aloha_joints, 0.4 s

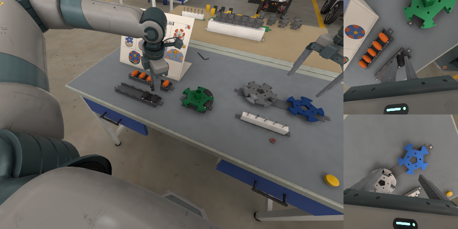R joints 101 25 -101 56 -79 90 -106, 778 -252 137, 0 0 -100, -70 -72 0, 128. L joints 109 55 -108 125 89 -87 32, 516 313 102, 11 14 -98, -59 -79 -18, 25. Torso joints 607. Base. Camera 123 34 524, 54 27 -80, 45 -89 0
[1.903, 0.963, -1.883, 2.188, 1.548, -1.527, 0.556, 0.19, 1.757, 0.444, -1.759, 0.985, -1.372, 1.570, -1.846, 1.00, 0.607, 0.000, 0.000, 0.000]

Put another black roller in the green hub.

[1.881, 0.701, -1.853, 2.313, 1.383, -1.473, 0.397, 0.00, 1.759, 0.445, -1.758, 0.987, -1.371, 1.570, -1.845, 1.00, 0.607, 0.000, 0.000, 0.000]
